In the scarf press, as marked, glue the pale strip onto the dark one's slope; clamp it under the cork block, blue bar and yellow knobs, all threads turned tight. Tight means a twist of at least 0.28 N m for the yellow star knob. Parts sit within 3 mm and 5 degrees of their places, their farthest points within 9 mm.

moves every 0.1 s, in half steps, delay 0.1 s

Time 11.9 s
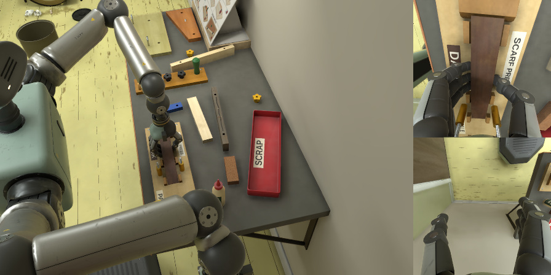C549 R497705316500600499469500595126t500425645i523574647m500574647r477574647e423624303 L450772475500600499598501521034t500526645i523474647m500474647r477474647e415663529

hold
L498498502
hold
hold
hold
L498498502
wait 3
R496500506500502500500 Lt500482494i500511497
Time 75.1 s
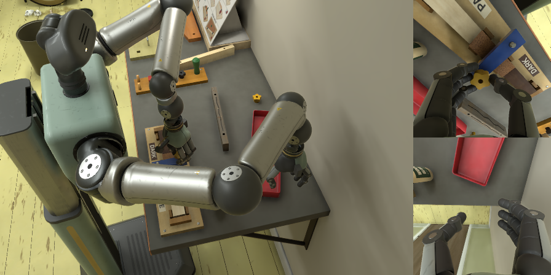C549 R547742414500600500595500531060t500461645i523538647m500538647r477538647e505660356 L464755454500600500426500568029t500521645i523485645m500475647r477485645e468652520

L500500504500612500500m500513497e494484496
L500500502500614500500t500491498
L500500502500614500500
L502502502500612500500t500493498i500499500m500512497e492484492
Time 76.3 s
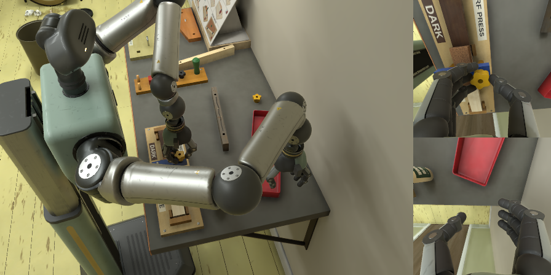C549 R547742414500600500595500531060t500461645i523538647m500538647r477538647e505660356 L465755453500600500600500490029t500521645i523485645m500475647r477484645e464642515

L496500498500614498500t500491497i500501500m500513497r500500499
L496500498500614498500t500493498i500499501r500499501e492484488
L496500498500614500500t500494498i500498501m500513497r500498501
L496500500500612500500e490484490
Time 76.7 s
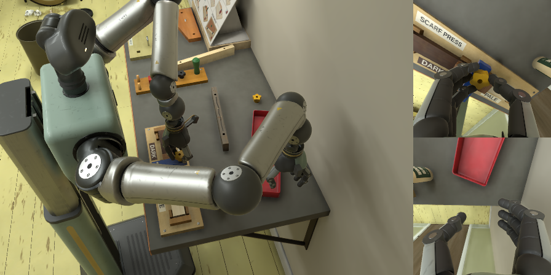C549 R547742414500600500595500531060t500461645i523538647m500538647r477538647e505660356 L465755452500600500559500420029t500521645i523486645m500474647r477486645e462638512

L494500500498614500500m500512497
L494500500498614500500t500495498i500499500r500499500
L494502500500612500500m500513497e492486488
L494500502500614500500t500494498
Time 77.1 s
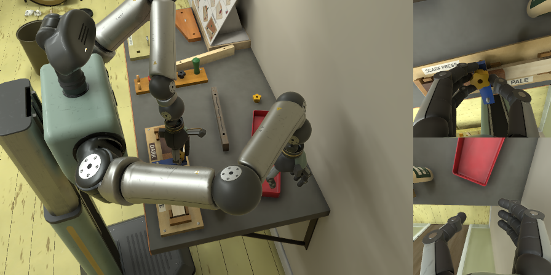C549 R547742414500600500595500531060t500461645i523538647m500538647r477538647e505660356 L465755452500600500480500402029t500521645i523485645m500474647r477485645e460635510

L494500502500612500500t500492498i500501500m500515496r500501500e488484490
L494500502498614500500t500490497i500502499m500516495
L496500504498614500500r500502499e490486490
L496498504500614500500m500514496
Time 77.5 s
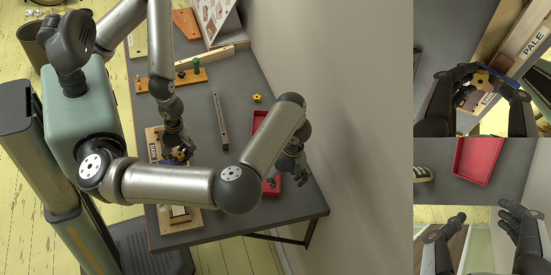C549 R547742414500600500595500531060t500461645i523538647m500538647r477538647e505660356 L464755453500600500414500449029t500521645i523485645m500474647r477485645e458631507

L496496504500608500500t500491498m500513497
L496496502500572500500m500514496
Lt500492498i500499501m500515496r500499501
Lt500493498m500513497
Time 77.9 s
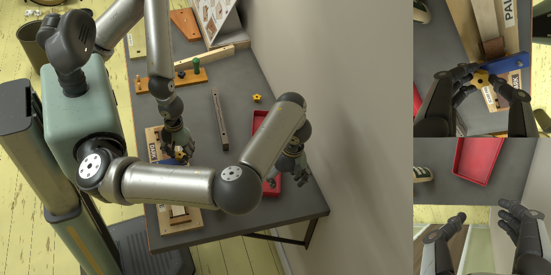C549 R547742414500600500595500531060t500461645i523538647m500538647r477538647e505660356 L464755453500600500402500519029t500521645i523486645m500474647r477486645e456628505

Lt500494498r500498501
Lt500496498i500499500m500510498
L498498500t500498500i500500499m500504500r500500499
Lt500501500m500500499r500501500
L500498500500498500500m500499500r500500499
L500498500500496500500i500499500r500499500
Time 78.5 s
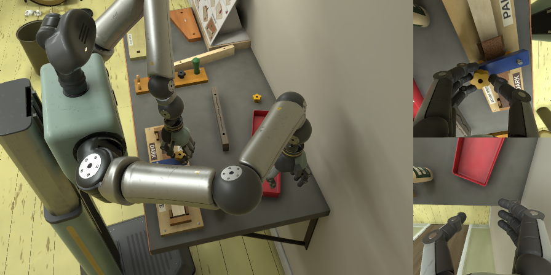C549 R547742414500600500595500531060t500461645i523538647m500538647r477538647e505660356 L464755453500600500402500520032t500522646i523485645m500473647r477485645e456628505

L502498500500492500500t500501500i500498501m500499500r500498500
L502498500500484500500t500502500i500496501m500497500r500496501
L500498500500448500500t500507499i500491501m500494500r500492501e502506506
L498500500500410500500t500510498i500488501m500492499r500488501
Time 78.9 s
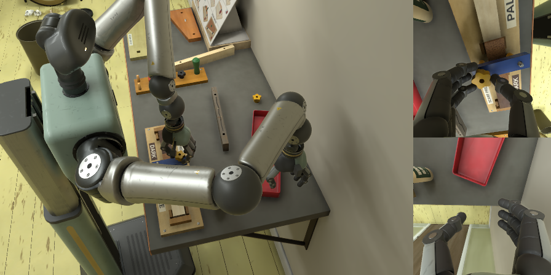C549 R547742414500600500595500531060t500461645i523538647m500538647r477538647e505660356 L465755453500600500400500509036t500525646i523482645m500471647r477482645e456628505

L498500502500392500500t500511498i500488501m500493499r500488501
L498498502500390500500t500506500m500496500e511514514
L498498502500388498500t500501500m500499500
L496500500500386498500m500502500r500497500
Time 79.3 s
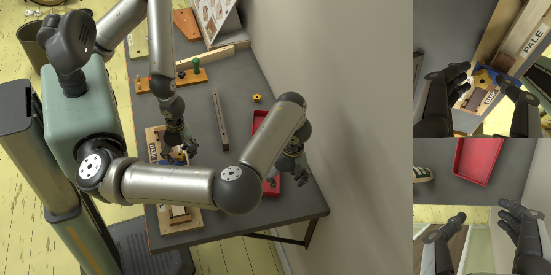C549 R547742414500600500595500531060t500461645i523538647m500538647r477538647e505660356 L465755453500600500424500435053t500535645i523470646m500464647r477471646e458631508

L496500500500388500500m500503500e512518512
L498498500500388500500i500499500m500503500r500499500
L498498502500388500500m500503500
L498500502500388500500e510516512
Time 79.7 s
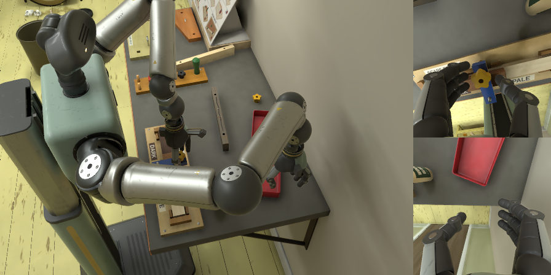C549 R547742414500600500595500531060t500461645i523538647m500538647r477538647e505660356 L465755453500600500497500400049t500534645i523469646m500467647r477469646e460635510

L498500502500388500500
L498498502500388498500
L498498502500388498500e510516510
L498500502500388500500
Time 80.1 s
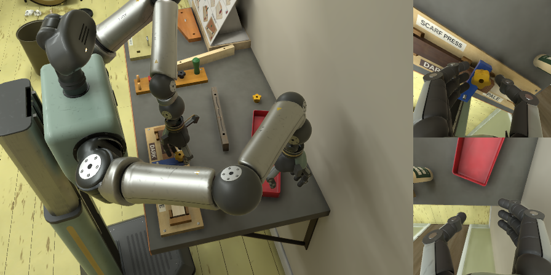C549 R547742414500600500595500531060t500461645i523538647m500538647r477538647e505660356 L465755453500600500572500430048t500534645i523469646m500468647r477469646e462638513

L498500502500386500500e510516508
L498498500500388500500
L498498502500388500500
L498500502500388500500e508518512
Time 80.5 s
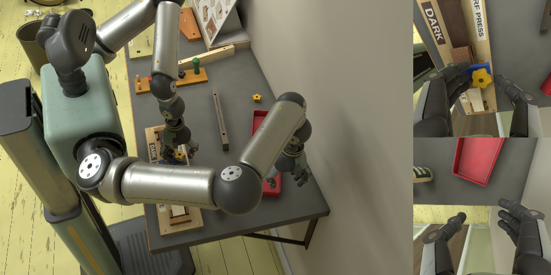C549 R547742414500600500595500531060t500461645i523538647m500538647r477538647e505660356 L465755453500600500600500506048t500534645i523469646m500468647r477469646e464641515

L498500502500388498500
L496498502500390498500
L496498502498386500500e506516510
L496498502498388500500
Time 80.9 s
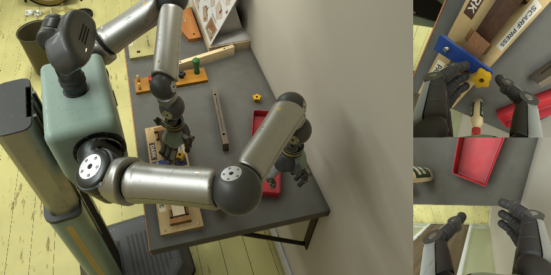C549 R547742414500600500595500531060t500461645i523538647m500538647r477538647e505660356 L465755453500600501562499579048t500534645i523469646m500468647r477469646e466645517

L496500502500388500500
L496500502500388500500
L498498500500388500500e506514508
L498498500500388500500
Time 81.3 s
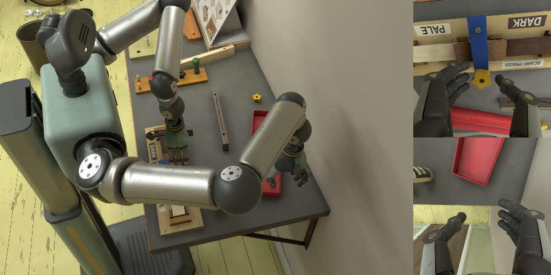C549 R547742414500600500595500531060t500461645i523538647m500538647r477538647e505660356 L465755453500600500483500599048t500534645i523469646m500468647r477469646e467649519

L496498500500388500500
L496500502500394500500e504514506
L496500502500430498500
L496498500500472498500
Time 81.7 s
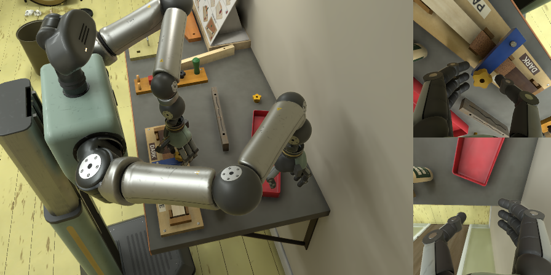C549 R547742414500600500595500531060t500461645i523538647m500538647r477538647e505660356 L465755453499600500419499558048t500534645i523469646m500468647r477469646e468652520

hold
hold
L508496502498500500500
L520492503
